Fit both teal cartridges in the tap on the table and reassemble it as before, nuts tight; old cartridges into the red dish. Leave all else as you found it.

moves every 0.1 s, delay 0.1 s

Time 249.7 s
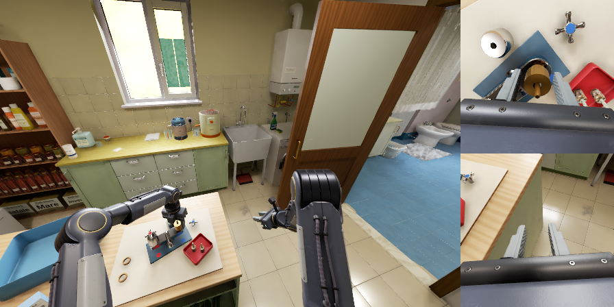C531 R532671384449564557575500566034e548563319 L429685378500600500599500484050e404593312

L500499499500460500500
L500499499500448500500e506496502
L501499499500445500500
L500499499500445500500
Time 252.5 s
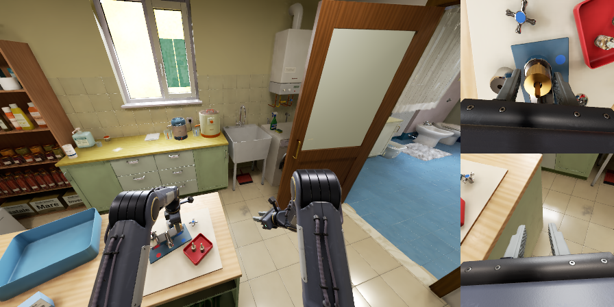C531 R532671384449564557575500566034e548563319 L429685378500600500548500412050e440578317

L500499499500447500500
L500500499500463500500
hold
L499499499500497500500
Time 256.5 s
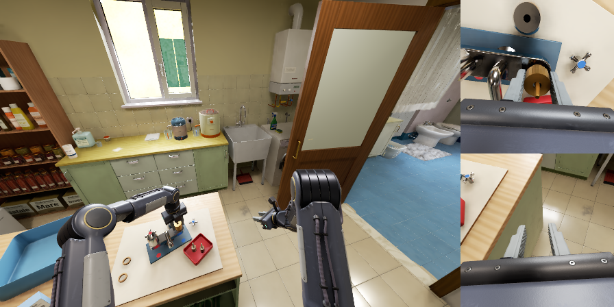C531 R532671384449564557575500566034e548563319 L429685378500600500584500555036e407590312

L500499499500552500500
L500499499500537500500
L500499499500515500500
hold
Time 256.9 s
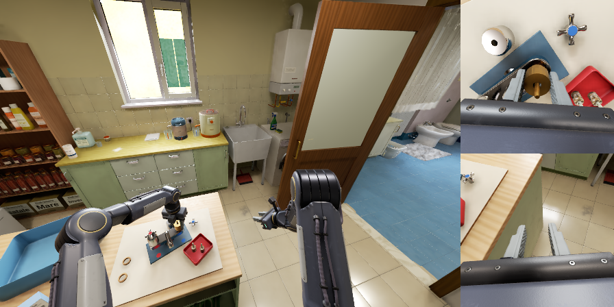C531 R532671384449564557575500566034e548563320 L429685378500600500599500486036e403593312

hold
L500499499500500500513
hold
hold
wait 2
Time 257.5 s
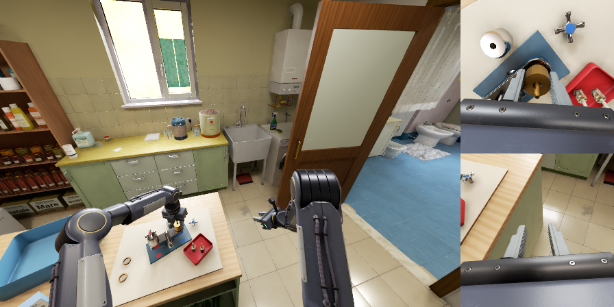C531 R532671384449564557575500566034e548563320 L429685378500600500599500483041e403594312

hold
L500499499500491500500
L500499499500470500500
L500499499500452500500
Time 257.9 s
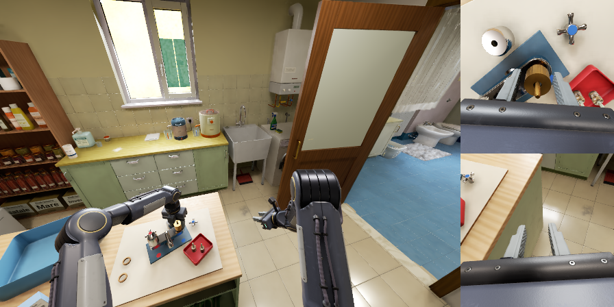C531 R532671384449564557575500566034e548563320 L429685378500600500600500494049e404593312

L501500499500445500500e507495502
L501499499500443500500
L500499499500444500500
L500499499500445500500
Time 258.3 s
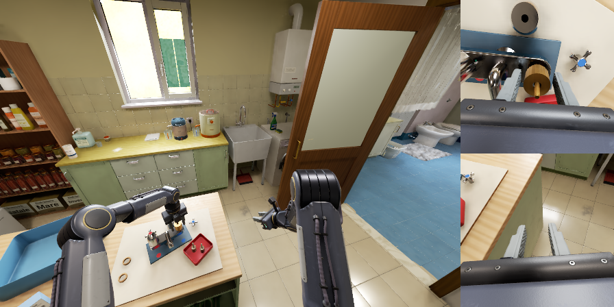C531 R532672384449564557575500566034e548563320 L429686378500600500573500568049e406590312

L500499499500444500500
L500499499500444500500
L500499499500444500500
L500499499500445500500
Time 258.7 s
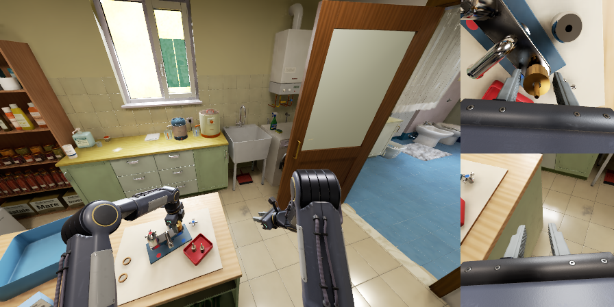C531 R532672384449564557575500566034e548563320 L429686378500600500500500600049e411587313

L500499499500444500500
L500499499500444500500
L500499499500444500500e511497502
L500499499500444500500
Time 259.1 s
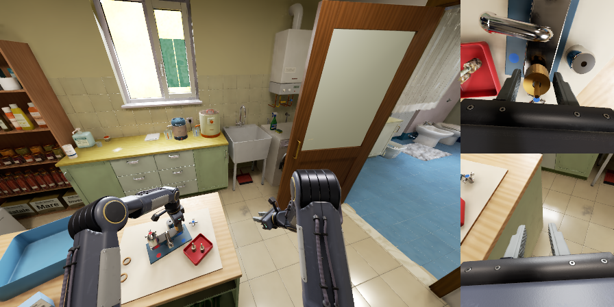C531 R532672384449564557575500566034e548563320 L429685378500600500426500567049e416583314

L500499499500445500500
L501499499500444500500
L500500499500443500500
L500500499500445500500
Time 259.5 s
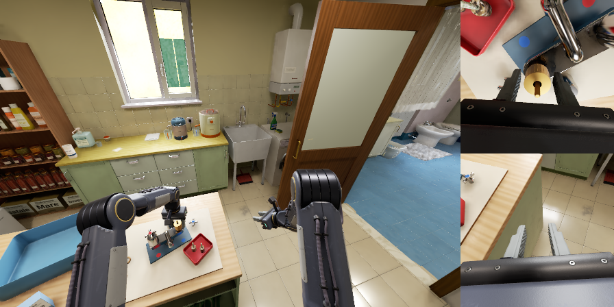C531 R532671384449564557575500566034e548563319 L429685378500600500400500491049e422581314

L500499499500444500500
L500499499500444500500
L500499499500443500500
L500499499500452500500
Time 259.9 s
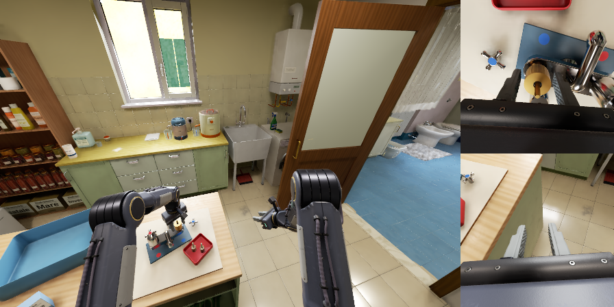C531 R532671384449564557575500566034e548563319 L429685378500600500439500421049e429579315

L500499499501474500500
L500499499501492500500
hold
L500499499500500500460
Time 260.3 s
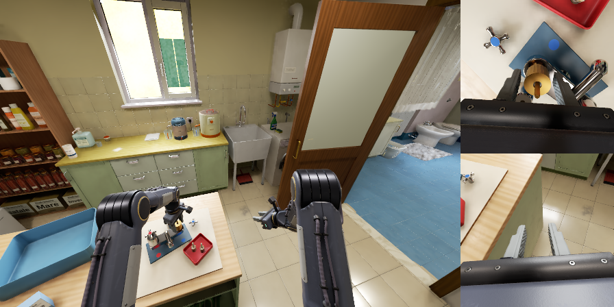C531 R532671384449564557575500566034e548563319 L429685378500600500469500405049e433578316

L500499499500500500460
L500499499500500500460
L500499499500500500460
L500499500500500500490
L500499500500501500490
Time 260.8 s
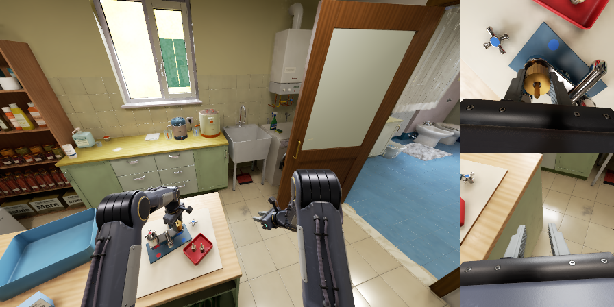C531 R532671384449564557575500566034e548563319 L429685378500600500469500405036e433578316

L500499500500508500490
L500500500500526500500
L500500500500542500500
L500500500500549500500
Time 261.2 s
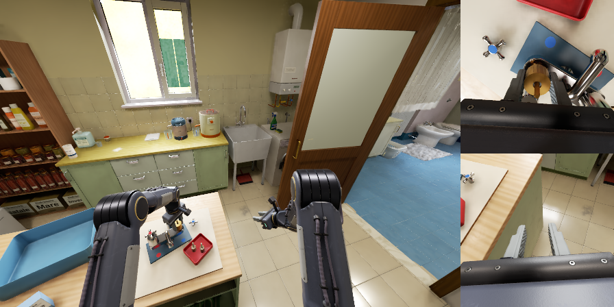C531 R532671384449564557575500566034e548563320 L429685378500600500446500416036e431578316

L500500500500550500500
L500500500500551500500
L500500500500551500500
L500500500500550500500
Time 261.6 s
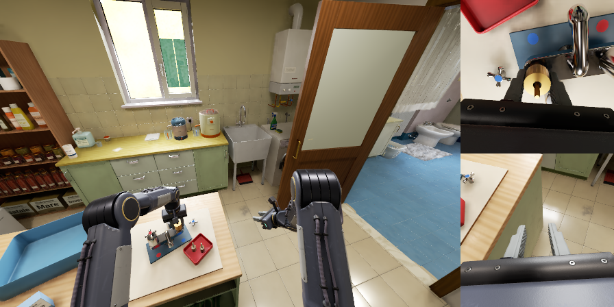C531 R532671384449564557575500566034e548563320 L429685378500600500404500473036e425580315

L500500500500550500500
L500500500500551500500e484508499
L500500500500550500500
L500500500500550500500
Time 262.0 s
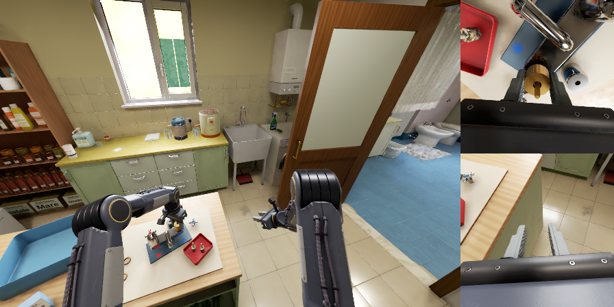C531 R532671384449564557575500566034e548563320 L429685378500600500410500544036e419582314

L500500500500547500500
L500500500500536500500
L500500500500526500500
L500500500500522501500
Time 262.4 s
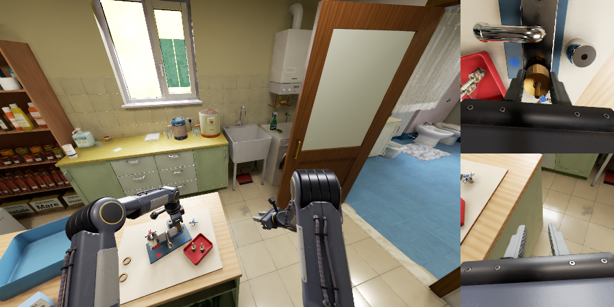C531 R532671384449564557575500566034e548563320 L429685378500600500450500587036e415584314

L500499500500522501500
L500499500500522500500
L500499500500522500500
L500500500500522500500
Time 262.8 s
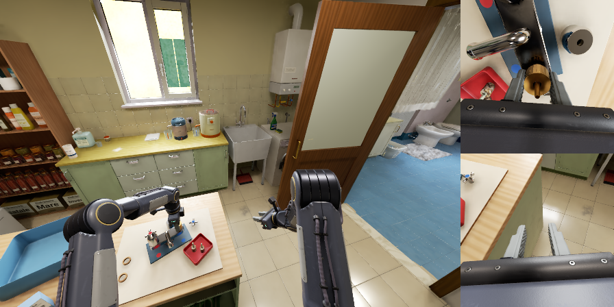C531 R532671384449564557575500566034e548563320 L429685378500600500480500598036e413585313

L500500500500521500500
L500500500500521500500
L500499500500522500500
L500499500501522500500
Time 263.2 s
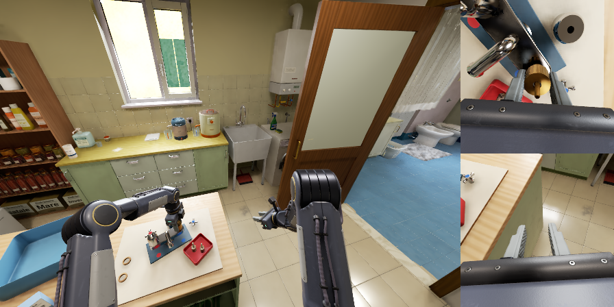C531 R532671384449564557575500566034e548563320 L429685378500600500511500599036e411586313

L500499500501521500500
L500500500501522500500
L500500500501522500500
L500499499500497500500
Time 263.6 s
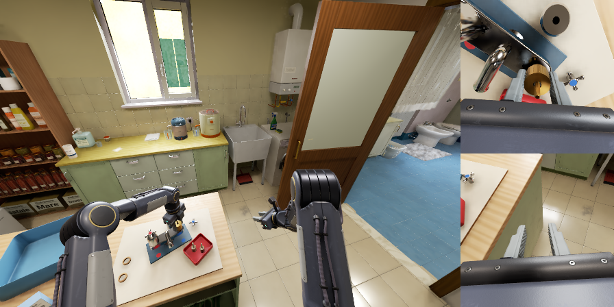C531 R532671384449564557575500566034e548563320 L429685378500600500541500591036e410588313

hold
hold
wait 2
L500499499500502500500
L500499499500505500500
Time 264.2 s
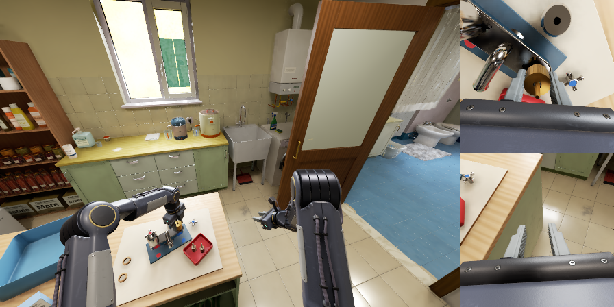C531 R532671384449564557575500566034e548563319 L429685378500600500535500594036e410587313

hold
L500499499500503500500
hold
hold
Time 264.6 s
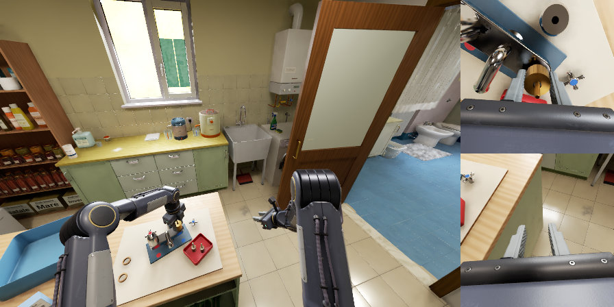C531 R532671384449564557575500566034e548563319 L429685378500600500539500592036e410588313

L500499499500501500514
hold
hold
hold
hold
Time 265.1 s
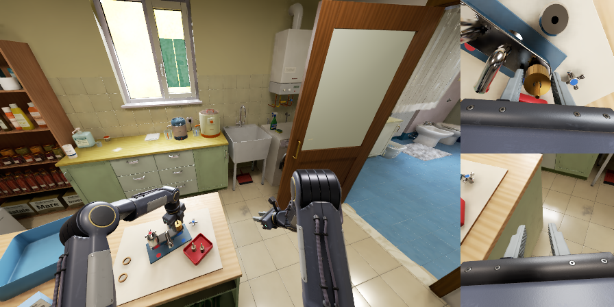C531 R532671384449564557575500566034e548563319 L429685378500600500539500592049e409588313

hold
L500493499
L500482499
L497472501500499500509
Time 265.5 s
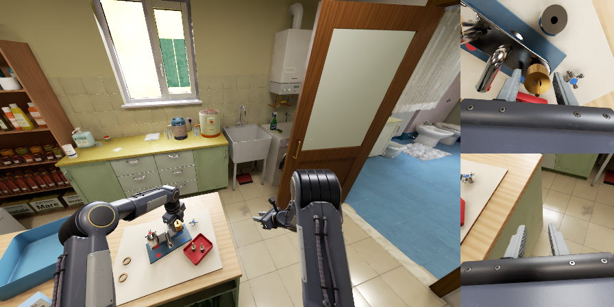C531 R532671384449564557575500566034e548563319 L429683378500600500540500592050e409587312

L491469505500496500500
L483480512500492500500
L474501518500487500500
L469515521500484500500
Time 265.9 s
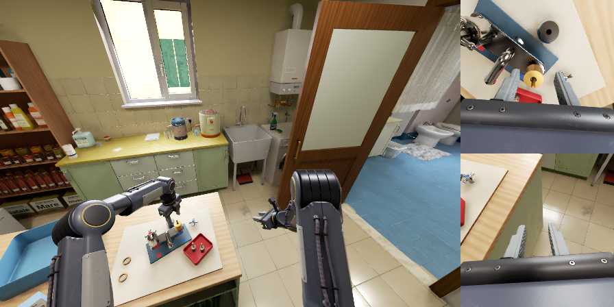C531 R532671384449564557575500566034e548563320 L424674382500600500532500595058e409584311

L470520520500485500500
L478521514500489500500
L488522507
L496516502
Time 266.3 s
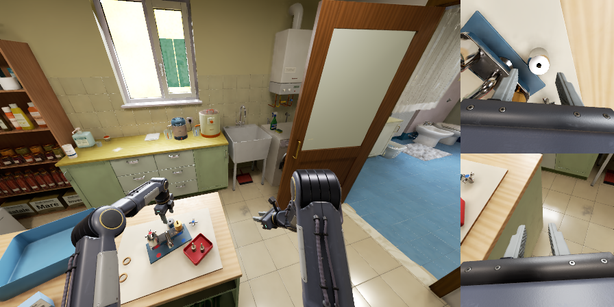C531 R532671384449564557575500566034e548563319 L413683390501600499513501599059e410596316

L499508500501500501500
hold
hold
hold
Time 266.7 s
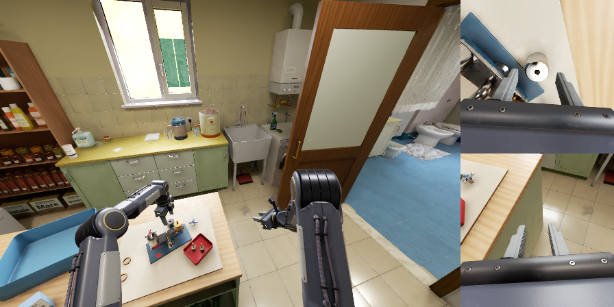C531 R532671384449564557575500566034e548563319 L412686390500600500513500599059e410599317

hold
L501502498
L501507498
L501513499
L500517500
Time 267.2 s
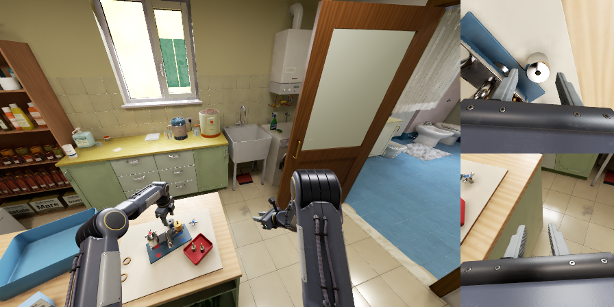C531 R532671384449564557575500566034e548563319 L412689390500600500513500599059e410599317

L500515499
L500511498
L500504499
hold
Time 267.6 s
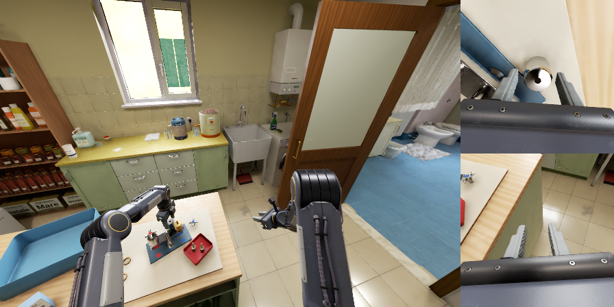C531 R532671384449564557575500566034e548563319 L412695390500600500513500599059e410603318

L501499499
L501499499500501499460
L501499499500501499460
L500499499500500500460
L500499499500500500460
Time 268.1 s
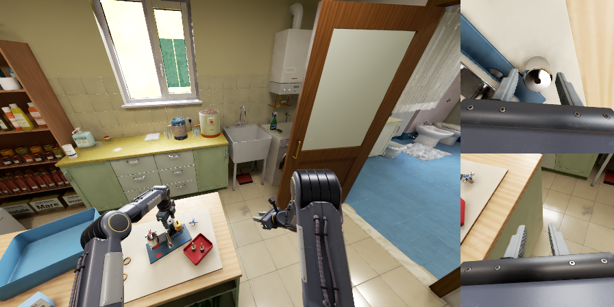C531 R532671384449564557575500566034e548563319 L412695390501600500514500599051e410603318

L500499499500500500490
L500499499500500500490
L501497499500500500490
L500487499
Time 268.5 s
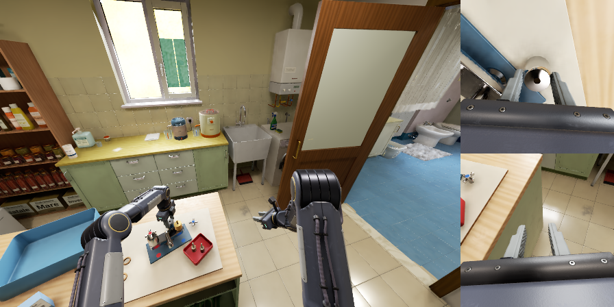C531 R532671384449564557575500566034e548563319 L412695390501600500514500599043e410604318

L500474499
L502460498
L504453496500499500500
L507458494500494500500
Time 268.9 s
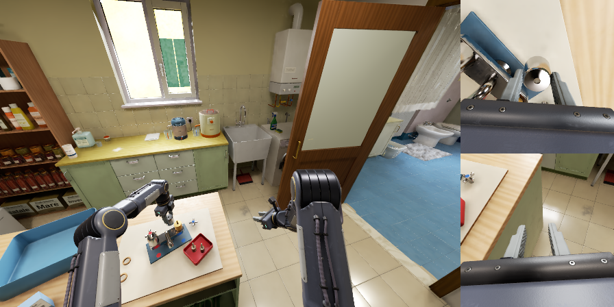C531 R532671384449564557575500566034e548563319 L413682390501600500514500599043e410597316

L510470492500488500500
L512478490500485500500
L514481489500484500500
L516481488500482500500e502484493
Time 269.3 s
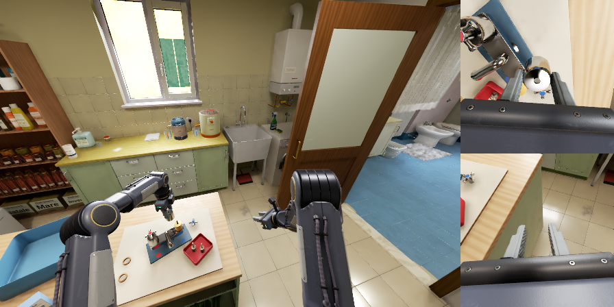C531 R532671384449564557575500566034e548563319 L417670386501600500496500600043e411586313

L516482487499482500500e503485493
L516483487499483500500
L517483488500483500500
L515485489500482500500
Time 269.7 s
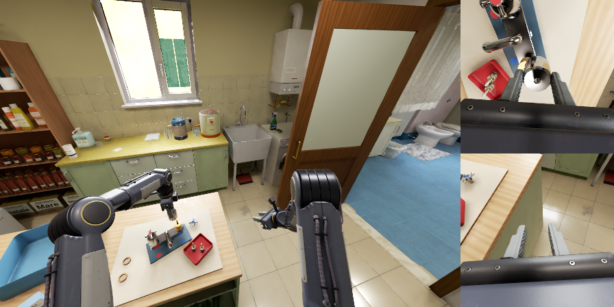C531 R532671384449564557575500566034e548563319 L424663382500600500470500596043e412578309

L512489490500484500500
L508501493500490500500
L506511495
L503511497
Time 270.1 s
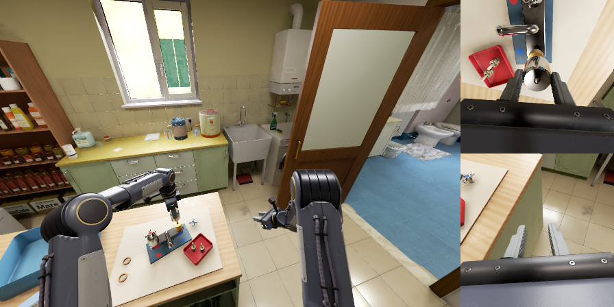C531 R532671384449564557575500566034e548563320 L429661379500600500452500588043e414573306

hold
hold
hold
L500501499
L501505499
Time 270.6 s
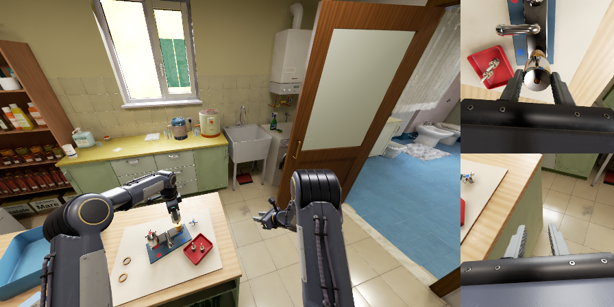C531 R532671384449564557575500566034e548563320 L429663378500600500453500588043e414574307

L500511499
L500515499
L500515499
L500512499
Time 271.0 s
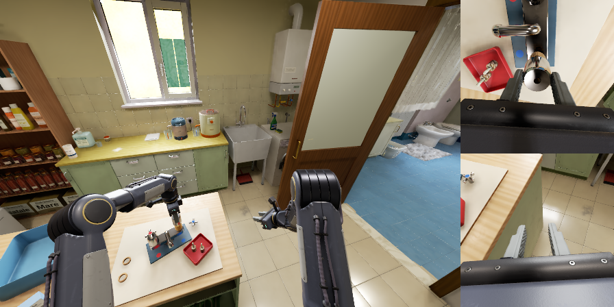C531 R532671384449564557575500566034e548563320 L429669378500600500453500588043e414576308

L500509498
L500507499
L500504499
hold
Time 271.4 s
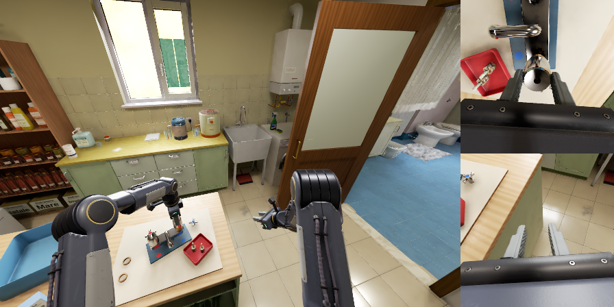C531 R532671384449564557575500566034e548563320 L429673378500600500453500588043e414578309

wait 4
L501498499
hold
hold
hold
L501508499
L501516499
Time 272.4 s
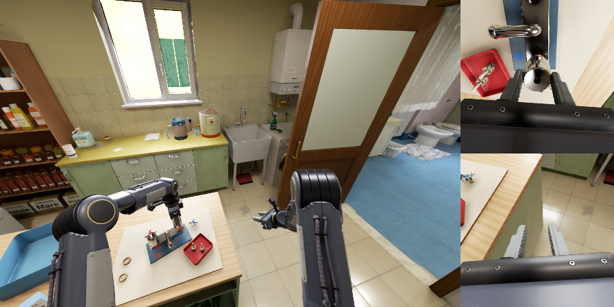C531 R532671384449564557575500566034e548563319 L429673378500600500453500588043e414578310

L501520499
L501519499
L501516499
L501513499
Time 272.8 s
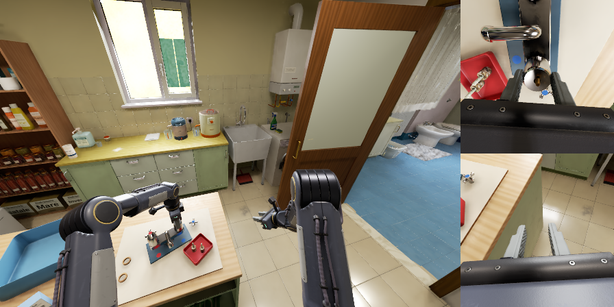C531 R532671384449564557575500566034e548563320 L429680378500600500453500588043e415581312

L501515499
L501519498
L501519498
hold
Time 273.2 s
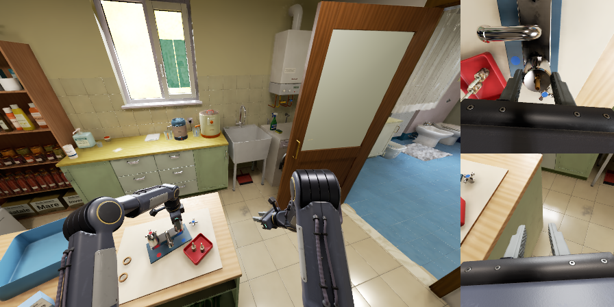C531 R532671385449564558575500566034e547563321 L429682379500600501452499588044e414583314

hold
L500507498
L500500498500500500511
L500498498
